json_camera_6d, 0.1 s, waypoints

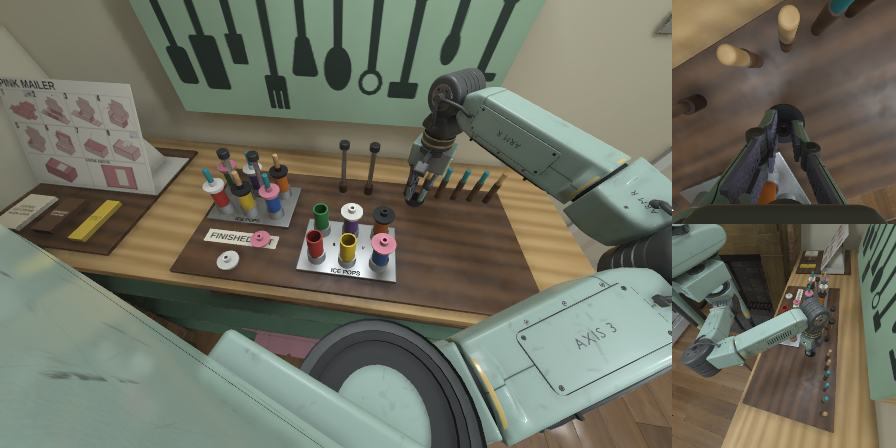R 213 -82 592, 0 61 79, 82 45 -35, 15. Base. Head 26 52. Camera 515, 0 -62 -79
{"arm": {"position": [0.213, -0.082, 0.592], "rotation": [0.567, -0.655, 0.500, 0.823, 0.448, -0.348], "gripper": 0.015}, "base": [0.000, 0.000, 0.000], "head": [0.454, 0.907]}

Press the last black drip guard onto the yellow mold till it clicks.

{"arm": {"position": [0.194, -0.042, 0.508], "rotation": [0.786, -0.480, 0.389, 0.618, 0.617, -0.487], "gripper": 0.000}, "base": [0.000, 0.000, 0.000], "head": [0.450, 0.906]}
